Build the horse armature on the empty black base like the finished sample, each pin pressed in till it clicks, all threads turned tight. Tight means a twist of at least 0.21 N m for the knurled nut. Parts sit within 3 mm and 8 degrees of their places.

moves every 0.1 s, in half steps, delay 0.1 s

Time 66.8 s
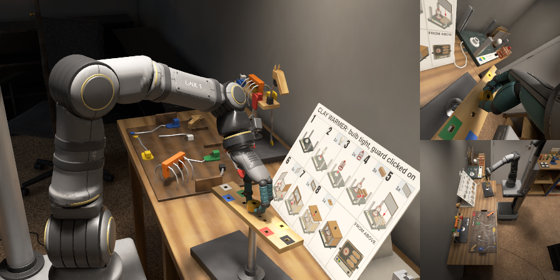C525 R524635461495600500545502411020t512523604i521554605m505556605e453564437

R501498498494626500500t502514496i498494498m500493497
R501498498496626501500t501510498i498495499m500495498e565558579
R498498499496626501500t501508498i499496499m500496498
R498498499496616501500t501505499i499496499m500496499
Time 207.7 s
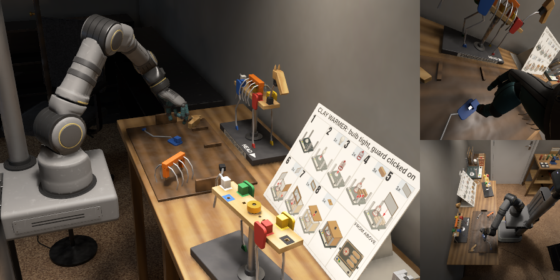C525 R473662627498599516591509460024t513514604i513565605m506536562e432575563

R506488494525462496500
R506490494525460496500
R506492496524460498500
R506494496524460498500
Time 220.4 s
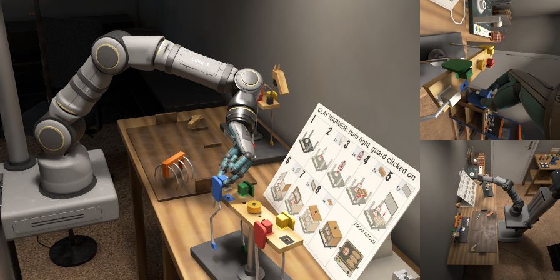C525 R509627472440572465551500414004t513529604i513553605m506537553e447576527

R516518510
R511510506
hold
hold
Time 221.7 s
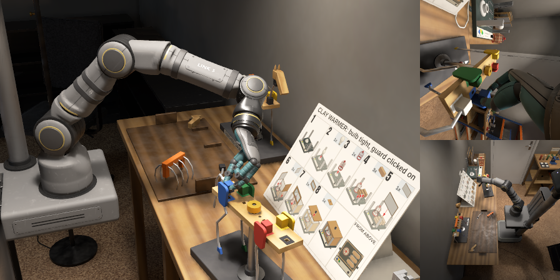C525 R512631474440572465551500414004t513529604i513553605m506537553e450578527

R500500500498498499500
R500502500
R502506501498496499500
R501512503
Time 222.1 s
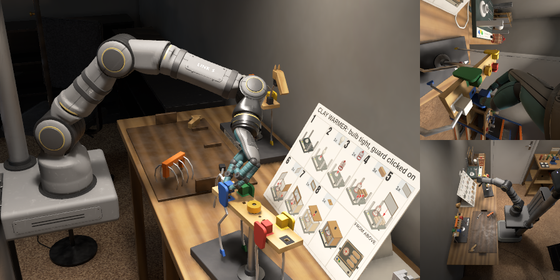C525 R512631474441572464552499414004t514529604i513553605m506537553e450578527

R499516502
R500516500
R500512500t501524489
R502508501
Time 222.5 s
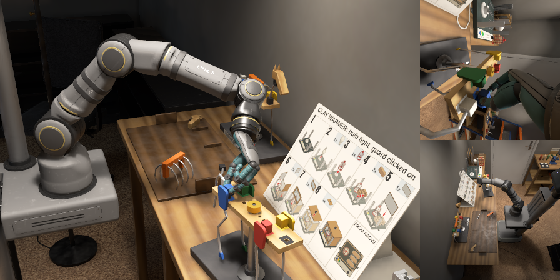C525 R512633474441572463553499415004t514529604i513553605m506537553e450578527

R500504500
hold
hold
hold
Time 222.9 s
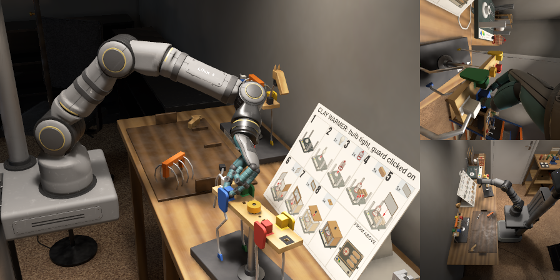C525 R512634474441572463553499415004t513529604i513553605m506537553e450578527

Rt501513496i502486495
Rt500500501i500499500
Rt500499500i500501500
Rt500499499i500502500
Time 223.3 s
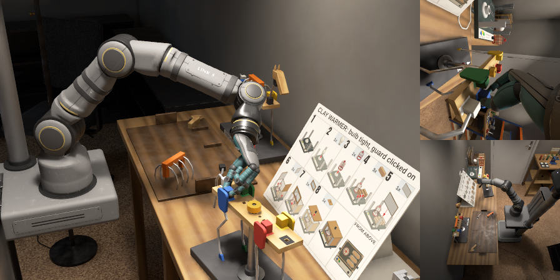C525 R512634474441572463553499415006t513527605i513553605m506537553e450578527

Rt500499499i500502500
Rt500498500i500502500
Rt500493500i500505500m500499503
Rt500494500i500504500m500499506
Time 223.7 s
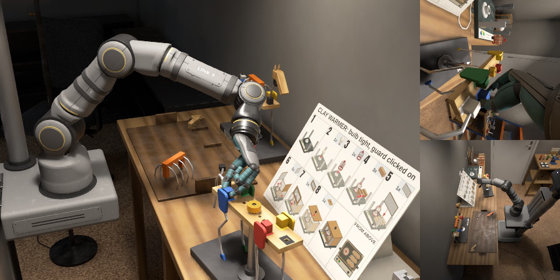C525 R512634474441572463553499415009t513526604i513556605m506537553e450578527

Ri500501500m500499506
Rm499500505
R502498501i500499500m499500504
R502496501m500500502
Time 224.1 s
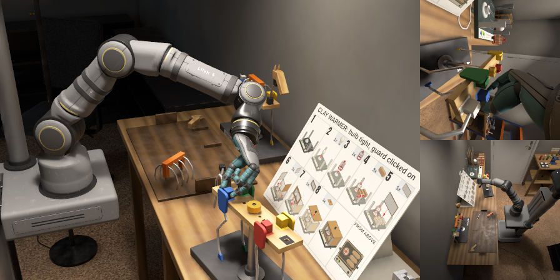C525 R512634474441572463553499415015t513520604i513559605m505536560e450578527

R506488502m500500502
R507476505m500501501
R514466514500498500500
R521464525499496497500
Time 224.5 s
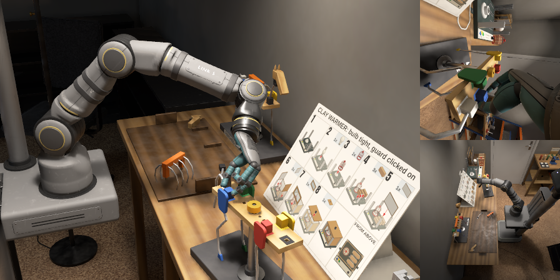C525 R512632474441572463553499415015t513520604i513559605m505536562e450578528

R527470542499494496500
R534480559501490492500
R537496579502484488500
R539514597504478482500
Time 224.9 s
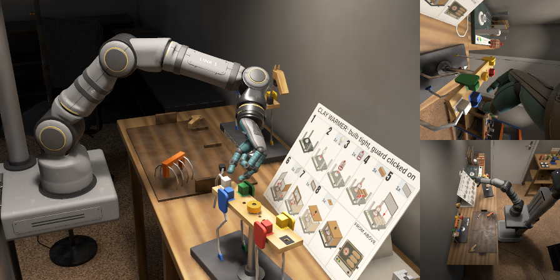C525 R517627480444573461555498417016t513520604i513559605m505537562e450578530

R539528610505472481500
R539536616507470479500
R536538617508468477500
R533538616511468476500
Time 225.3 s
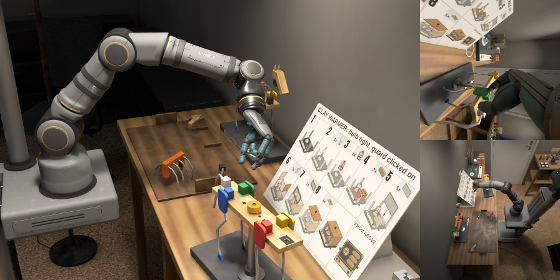C525 R524631498459579455567493426016t513520604i513559605m505537562e448576535

R529538613513468477500e481488517
R524536609514468478500
R520536603518468481500
R515534599521468482500
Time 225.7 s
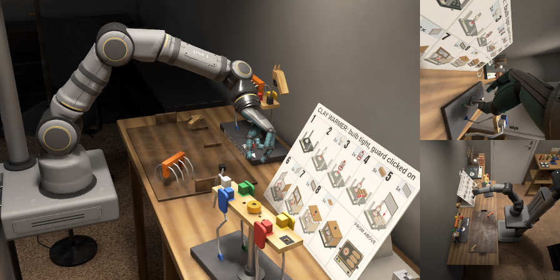C525 R530638518479587455578488439016t513520604i513559605m505537562e445574539

R511536593523468483500
R508534590526468482500
R505534587528468482500
R504532584529468485500
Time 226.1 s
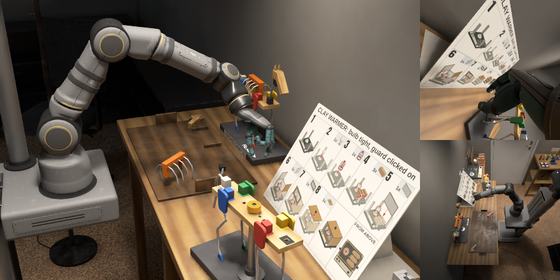C525 R533644536497593464587485454016t513520604i513559605m505537562e441572540

R501532581528470487500
R496530575529470489500
R492530569532472493500
R490528562534472495500
